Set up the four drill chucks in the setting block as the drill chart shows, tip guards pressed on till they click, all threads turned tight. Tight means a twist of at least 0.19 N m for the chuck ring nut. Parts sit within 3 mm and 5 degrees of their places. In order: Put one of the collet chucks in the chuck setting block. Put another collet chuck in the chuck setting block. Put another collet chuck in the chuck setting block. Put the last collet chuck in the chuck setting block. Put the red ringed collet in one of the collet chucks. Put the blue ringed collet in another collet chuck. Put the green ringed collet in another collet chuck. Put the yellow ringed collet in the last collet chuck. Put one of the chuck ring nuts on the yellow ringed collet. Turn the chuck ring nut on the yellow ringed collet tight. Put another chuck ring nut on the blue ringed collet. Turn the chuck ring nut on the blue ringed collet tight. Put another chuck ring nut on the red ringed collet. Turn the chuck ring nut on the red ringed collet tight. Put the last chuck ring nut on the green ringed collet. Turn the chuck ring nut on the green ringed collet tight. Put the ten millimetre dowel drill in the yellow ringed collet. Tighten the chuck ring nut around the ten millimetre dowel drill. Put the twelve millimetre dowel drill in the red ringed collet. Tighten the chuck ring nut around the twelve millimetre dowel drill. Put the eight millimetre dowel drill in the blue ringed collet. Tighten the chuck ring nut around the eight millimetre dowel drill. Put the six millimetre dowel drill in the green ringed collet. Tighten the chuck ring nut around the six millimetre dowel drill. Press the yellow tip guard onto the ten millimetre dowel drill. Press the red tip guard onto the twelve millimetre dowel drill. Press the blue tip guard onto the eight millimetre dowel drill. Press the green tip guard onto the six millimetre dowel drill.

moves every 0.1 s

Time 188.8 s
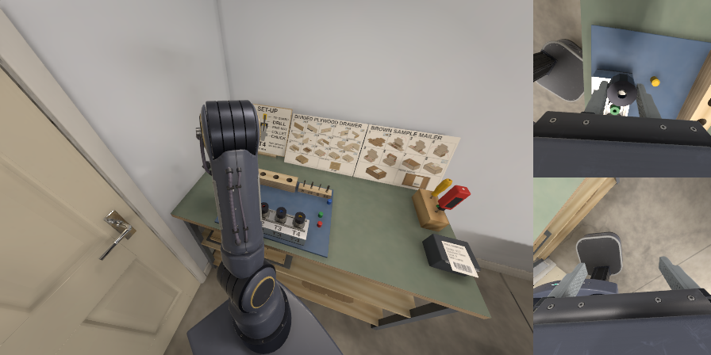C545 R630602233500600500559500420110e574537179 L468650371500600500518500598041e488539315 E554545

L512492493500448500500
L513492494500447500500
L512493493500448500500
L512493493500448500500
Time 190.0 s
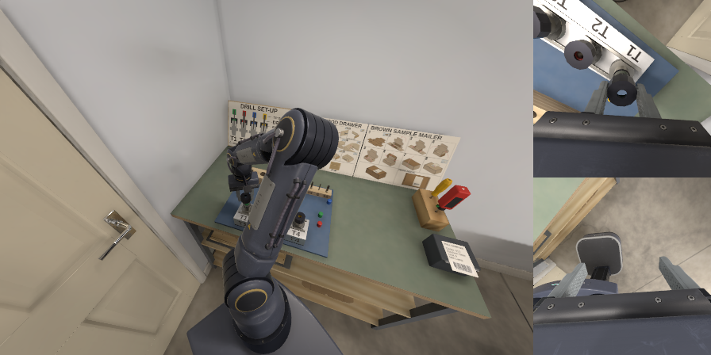C545 R630602233500600500559500420110e573537178 L482649364500600500402500479041e520544315 E554545

L499506499
hold
hold
hold
L499501499
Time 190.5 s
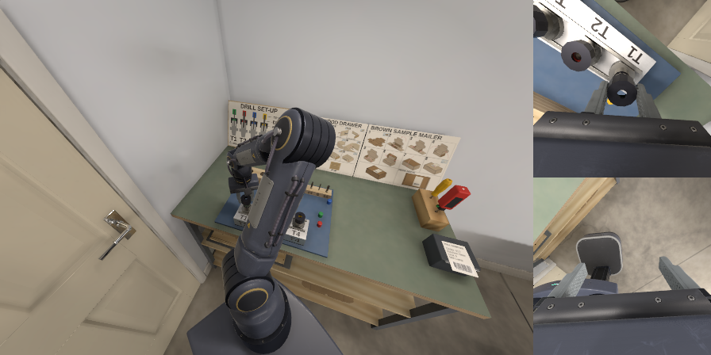C545 R630602233500600500559500420110e574537178 L482651364500600500402500479041e519544316 E554545

L500503499
L500505499
L500507500
L499507500
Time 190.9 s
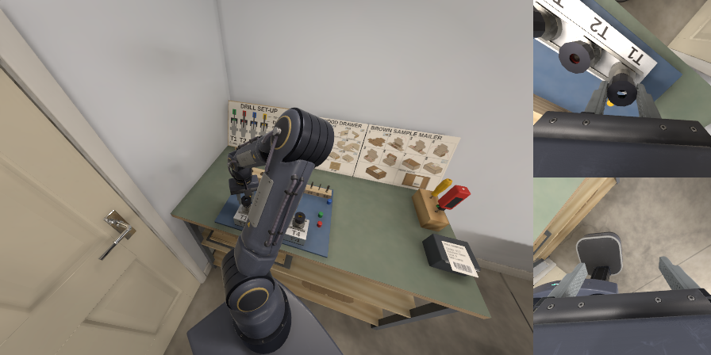C545 R630602233500600500559500420110e574537179 L482653364500600500402500479041e519545317 E554545

L499506499
L499505499
L499504499
L500503499
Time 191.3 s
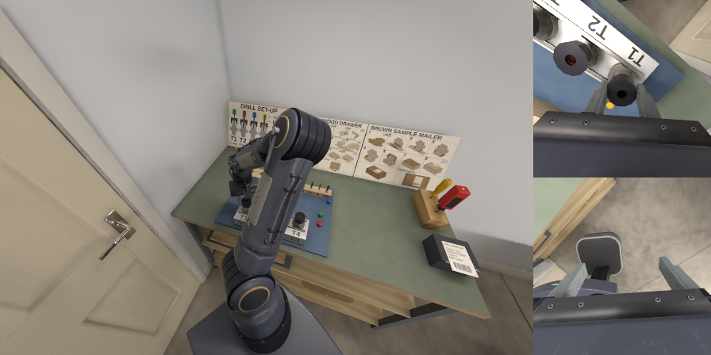C545 R630602233500600500559500420110e574537178 L482656364501600500402501479041e519546319 E554545

L500502499
hold
L499500499500500500500
hold
hold
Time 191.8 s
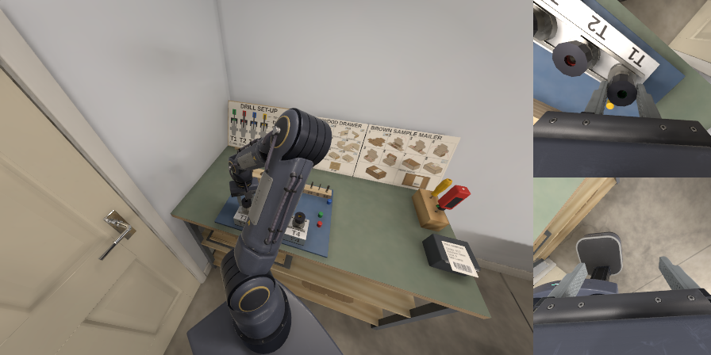C545 R630602233500600500559500420110e573537178 L482657364500600500402500479041e519546319 E554545

L499500499500523500500
L499500499500546500500
L499500499500557500500e464486494
L499500499500557500500
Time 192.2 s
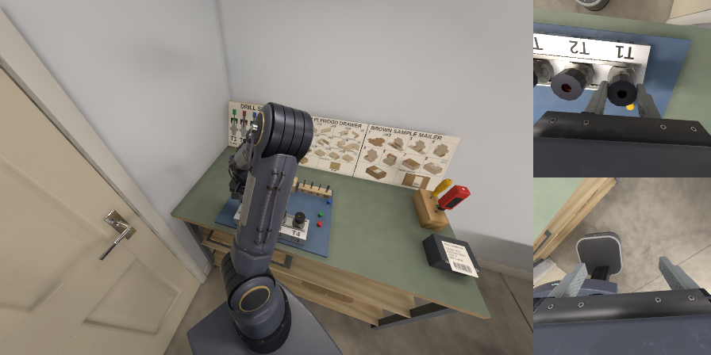C545 R630602233500600500559500420110e574537179 L482657364500600500408500540041e510542318 E554545

L499501499500557500500
L499501499500557500500
L499500499500556500500
L499500499500556500500
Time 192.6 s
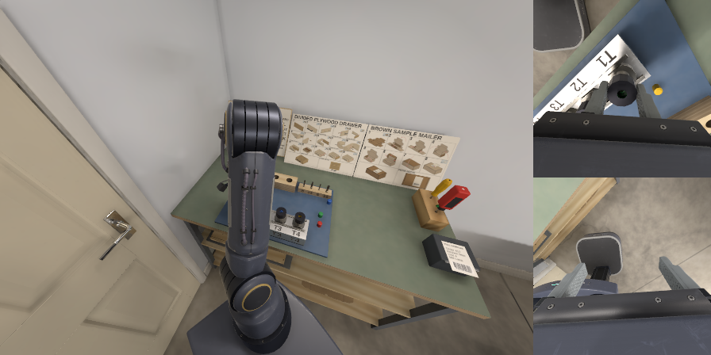C545 R630602233500600500559500420110e574537179 L482657364500600500466500594041e498539316 E554545

L499500499500558500500
L499500499500558500500
L499500499500558500500
L499500499500556500500
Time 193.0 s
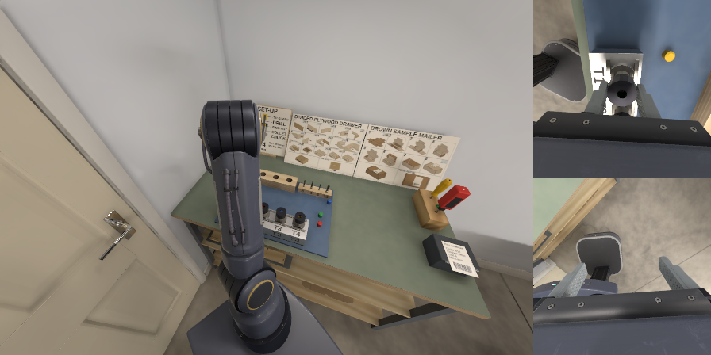C545 R630602233500600500559500420110e574537179 L482657365500600500538500592041e489538314 E554545

L499500499500556500500
L500500499500557500500
L500500499500558500500
L500500499500558500500
